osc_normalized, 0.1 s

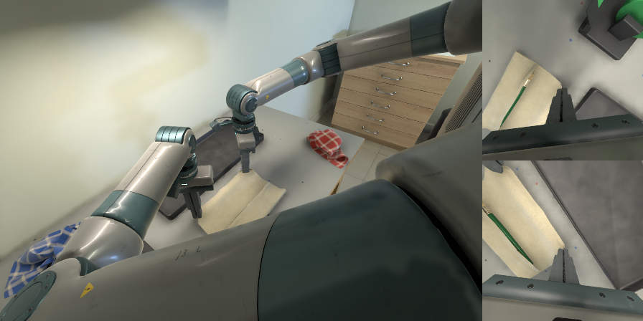R 556 -17 817, 0 0 -100, 72 -70 0, 2. L 559 214 818, 0 0 -100, 74 67 0, 2. Base. Camera 195 431 1378, 48 -56 -67, -79 -61 -5

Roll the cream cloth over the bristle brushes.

[-0.018, 0.001, 0.045, 0.003, -0.002, 0.045, 0.96, -0.018, 0.000, 0.047, -0.003, -0.006, -0.054, 1.00, 0.000, 0.000, 0.000]
